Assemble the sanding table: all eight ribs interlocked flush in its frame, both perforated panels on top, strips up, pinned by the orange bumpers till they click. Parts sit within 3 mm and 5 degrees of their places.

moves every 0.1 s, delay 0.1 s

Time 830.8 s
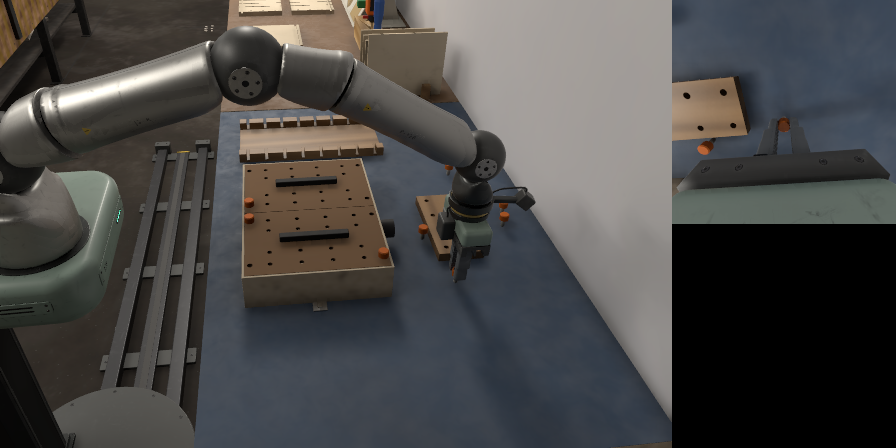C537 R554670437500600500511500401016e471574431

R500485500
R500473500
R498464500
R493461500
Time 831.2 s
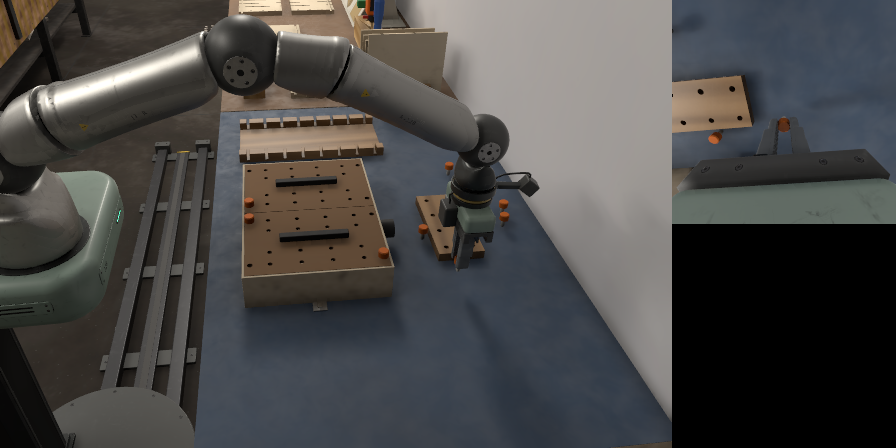C537 R554661437500600500511500401016e470571431

R485464499
R473474497
R461484495
R454493495
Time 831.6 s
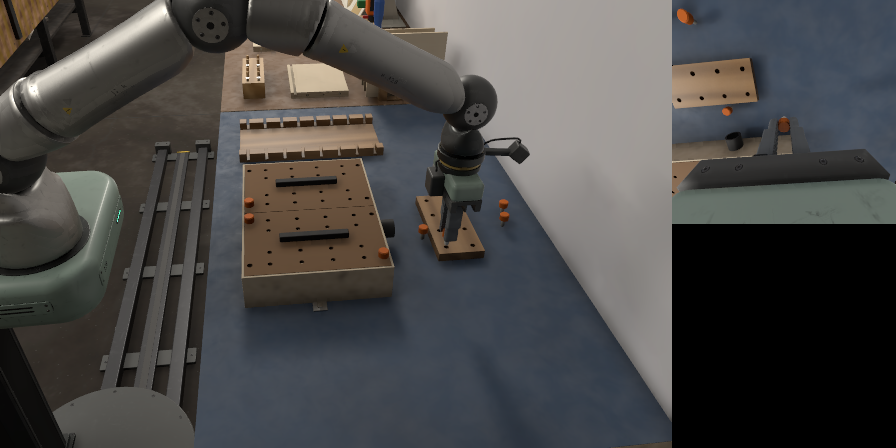C537 R544647437500600500511500401016e462556431

R450498495
R450500495
R450500495
R449501495
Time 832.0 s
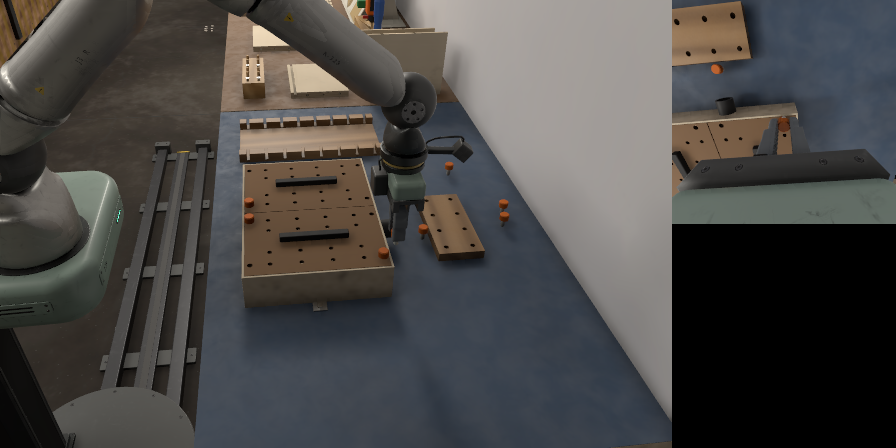C537 R522646434501600500511500401016e449539429

R449500495
R450500495
R450500495
R450500495
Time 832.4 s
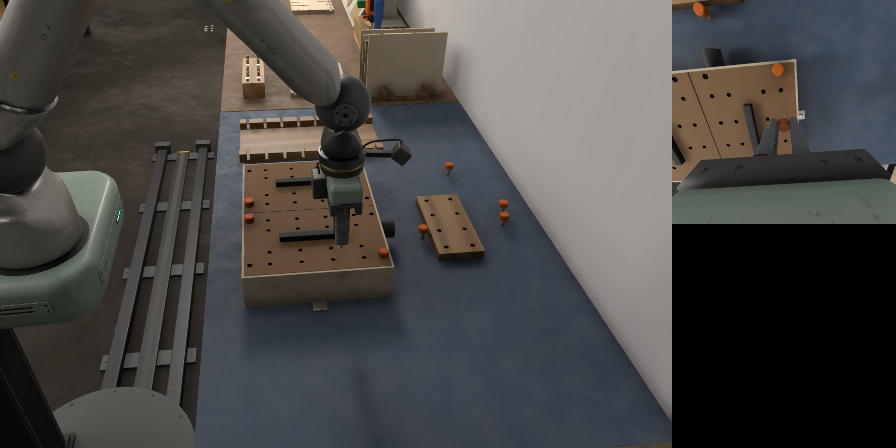C537 R500647432501600500511500401016e435528428

R450500495
R450501495
R452502495
R460505496
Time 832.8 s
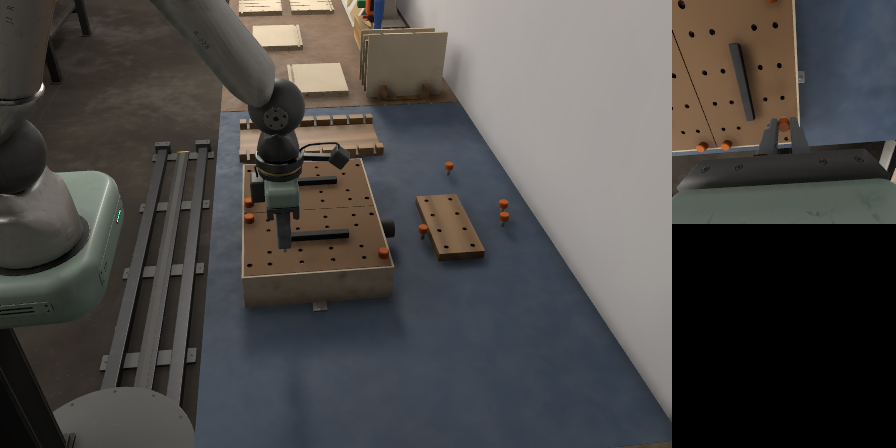C537 R477647430501600500511500401016e420520428

R469508497
R482509498
R492508499
hold
